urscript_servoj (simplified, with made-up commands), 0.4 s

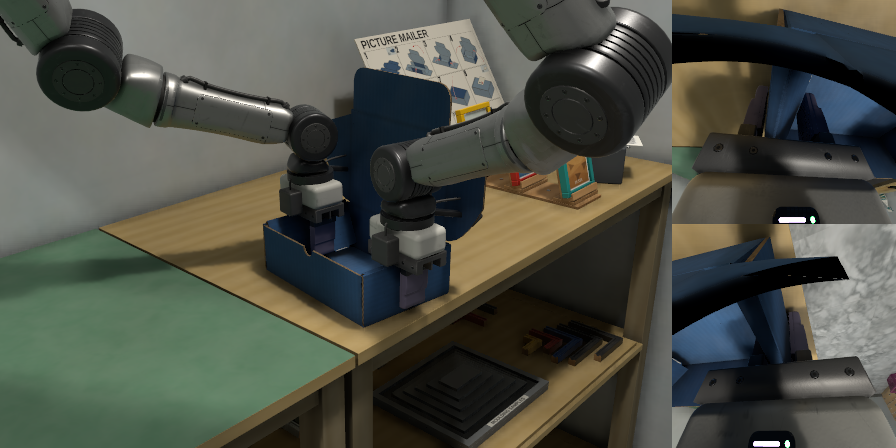R joints 4 43 -55 98 30 -66 85, 283 -263 25, 0 0 -100, -59 -81 -1, 16. L joints 30 -8 -67 50 26 -72 20, 409 -93 31, 0 -1 -100, -59 -81 1, 38. Torso joints 636. Base. Camera -616 -434 488, 89 26 -37, 28 -96 -2
right: servoj([0.0778, 0.7458, -0.9567, 1.7099, 0.5171, -1.1518, 1.4838])
right: rq_move(212)
left: servoj([0.5177, -0.1450, -1.1666, 0.8778, 0.4491, -1.2508, 0.3483])
left: rq_move(151)
set_torso([0.636])
set_base([0.000, 0.000, 0.0000])

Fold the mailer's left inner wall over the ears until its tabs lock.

right: servoj([0.0749, 0.7440, -0.9589, 1.7006, 0.5152, -1.1464, 1.4824])
left: servoj([0.5139, -0.1443, -1.1681, 0.8808, 0.4460, -1.2502, 0.3518])
left: rq_move(255)
set_base([0.000, 0.000, -0.0001])
